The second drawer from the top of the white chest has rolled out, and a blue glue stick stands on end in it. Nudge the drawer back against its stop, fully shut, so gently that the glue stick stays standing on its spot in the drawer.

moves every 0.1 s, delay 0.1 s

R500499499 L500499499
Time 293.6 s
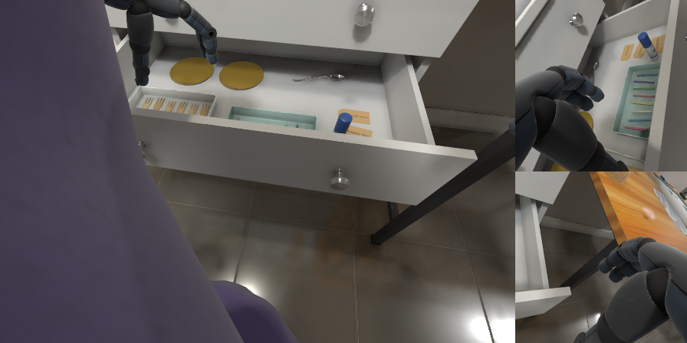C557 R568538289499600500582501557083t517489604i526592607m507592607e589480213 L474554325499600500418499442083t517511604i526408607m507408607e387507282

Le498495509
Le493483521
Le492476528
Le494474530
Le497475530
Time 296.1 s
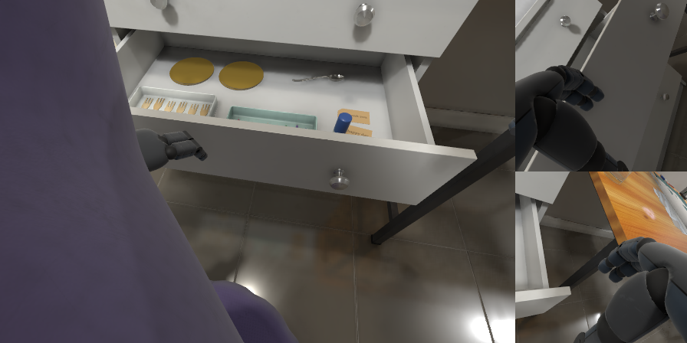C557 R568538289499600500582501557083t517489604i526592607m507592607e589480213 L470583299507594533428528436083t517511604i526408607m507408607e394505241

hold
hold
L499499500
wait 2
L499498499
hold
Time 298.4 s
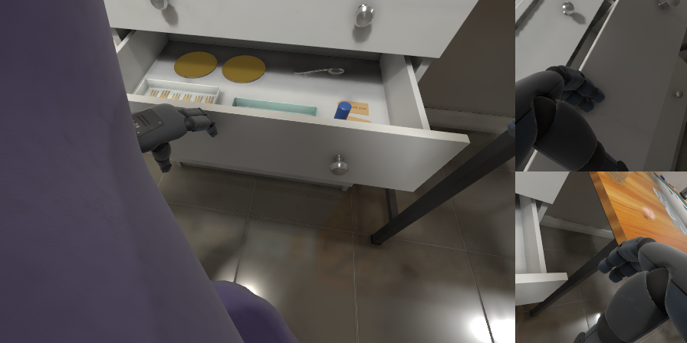C557 R568538289499600500582501557083t517489604i526592607m507592607e589480213 L473584315506594534429528436083t517511604i526410607m507410607e392512259

L505499536m500495499
L506499536m500495499
L506498535m500495499
L506498535
L506498535m500494499
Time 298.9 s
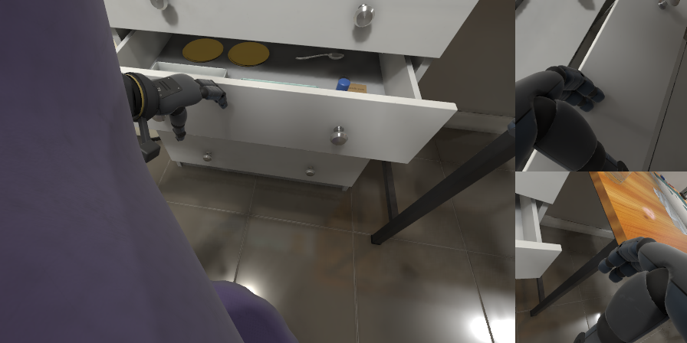C557 R568538289499600500582501557083t517489604i526592607m507592607e589480213 L476585333506594534429528436083t517511604i526410607m507410607e393516277

L506498535e507500537
L506498535
L506498535
L505497532m500494498
L505497528
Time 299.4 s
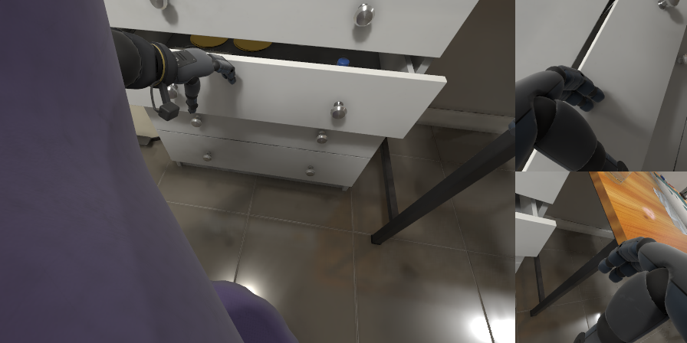C557 R568538289499600500582501557083t517489604i526592607m507592607e589480213 L479584351506594534429528436083t517511604i526409607m507409607e397516294

L504497523m500494498
L504498519
L503498515
L502498511
L501498507m500494498
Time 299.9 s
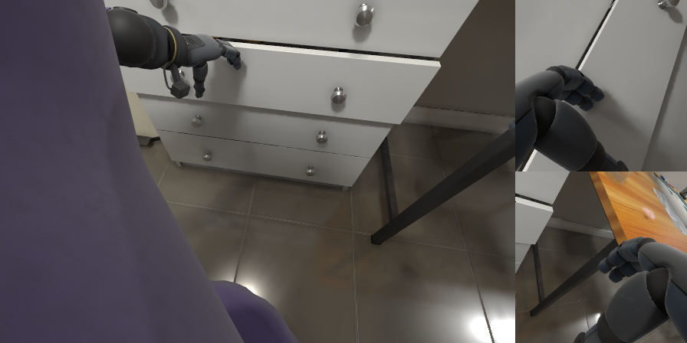C557 R568538289499600500582501557083t517489604i526592607m507592607e589480213 L481584361506594534429528436083t517511604i526408606m507408606e400515303

L501498505
L501498505
L501498505
L501497505
L501498504m500495499
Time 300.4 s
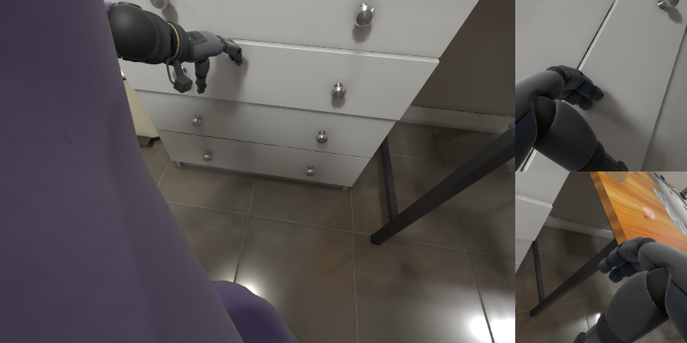C557 R568538289499600500582501557083t517489604i526592607m507592607e589480213 L481584364506594534429528436083t517511604i526407606m507407606e401515305

L501498504
L501498504m500501501
L500498503m500502501
L499499503m500502500
Lm500501500
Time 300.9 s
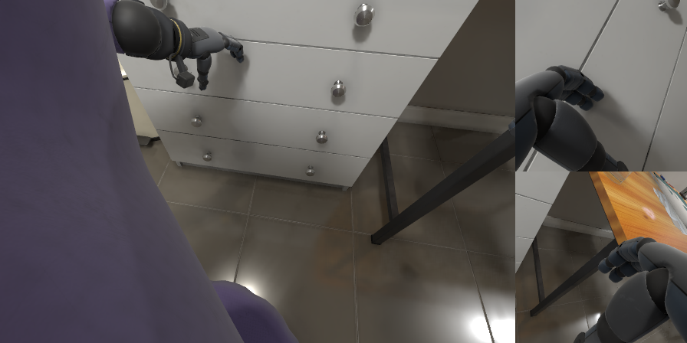C557 R568538289499600500582501557083t517489604i526592607m507592607e589480213 L482584366506594534429528436083t517511604i526408607m507408607e402514307

hold
hold
L498499494m500499500
L497498486
L495495471m500499500
L493491461
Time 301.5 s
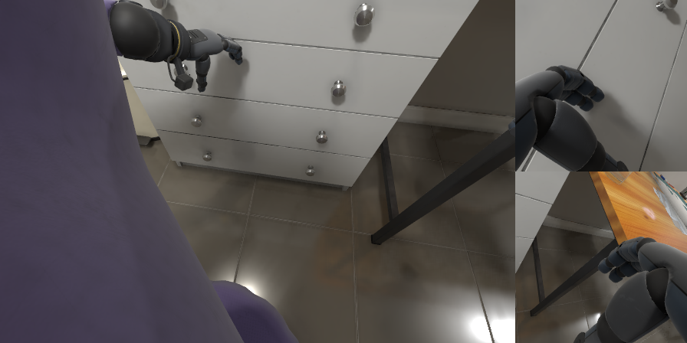C557 R568538289499600499582501557083t517489604i526592607m507592607e589480212 L481584364506594534429528436083t517511604i526408607m507408607e401515305

L492487457e483494476
L493483460e483491479
L495485470e488493484
L497490481e493496489
L498494491e498499495
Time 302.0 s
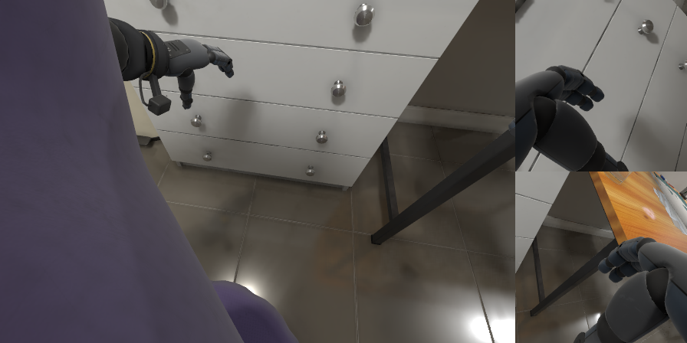C557 R568538289499600500582501557083t517489604i526592607m507592607e589480213 L478578345506594534429528435083t517511604i526408607m507408607e393512293

L499497496
hold
hold
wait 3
L501498499
hold
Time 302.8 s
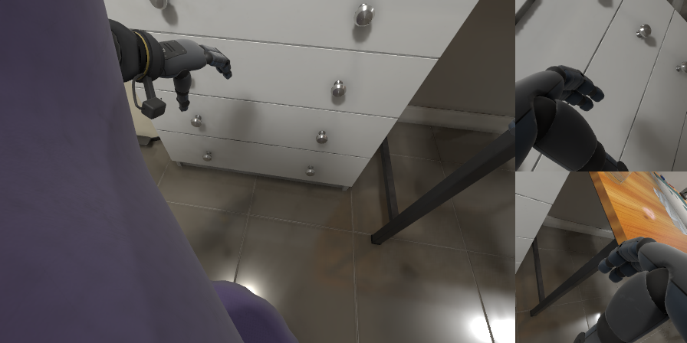C557 R568538289499600500582501557083t517489604i526592607m507592607e589480213 L477577342506594534429528435083t517511604i526408607m507408607e392511291

hold
hold
hold
hold
hold
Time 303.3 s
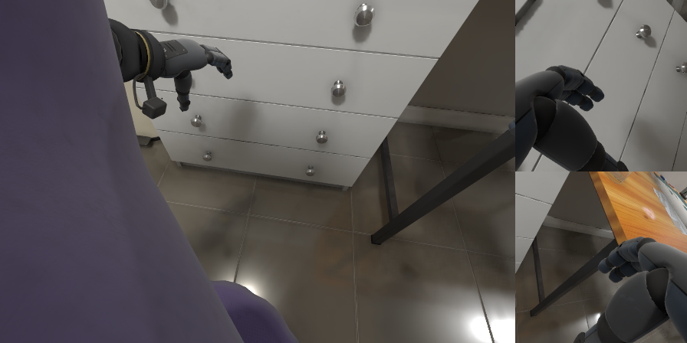C557 R568538289499600500582501557083t517489604i526592607m507592607e589480213 L478577342506594534429528435083t517511604i526408607m507408607e392511291

hold
hold
hold
hold
hold
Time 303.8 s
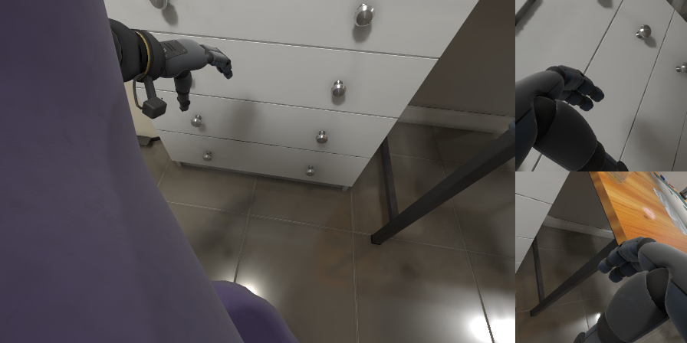C557 R568538289499600500582501557083t517489604i526592607m507592607e589480213 L478577342506594534429528435083t517511604i526408607m507408607e392511291

done
